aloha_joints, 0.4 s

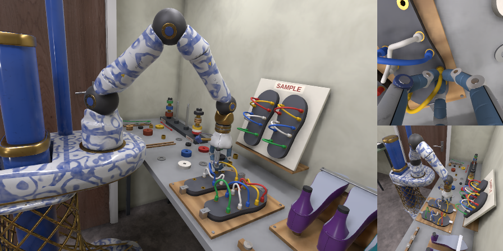R joints 52 39 33 110 -33 40 -39, 456 -196 61, 1 -1 -100, 77 63 0, 4, tips 0 -10 146, 9 7 147, -7 4 146. Torso joints 536. Base. Camera -50 -770 451, 50 82 -29, 86 -50 9
[0.908, 0.682, 0.574, 1.916, -0.570, 0.699, -0.676, 0.03, 0.000, -0.010, 0.146, 0.009, 0.007, 0.147, -0.007, 0.004, 0.146, 0.536, 0.000, 0.000, 0.000]

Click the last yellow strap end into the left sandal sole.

[0.882, 0.723, 0.543, 1.911, -0.595, 0.666, -0.656, 0.02, 0.000, -0.009, 0.146, 0.008, 0.003, 0.147, -0.008, 0.005, 0.146, 0.535, 0.000, 0.000, 0.000]
